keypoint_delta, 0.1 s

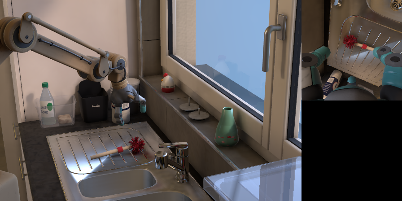R -109 715 1815, 18 97 18, -98 19 -9, 98, tips 0 -59 120, 51 30 120, -51 30 120. Camera 907, -1 35 94, 100 3 0

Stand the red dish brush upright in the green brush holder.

R507548512506493515501503501t500500500i500500500m500500500
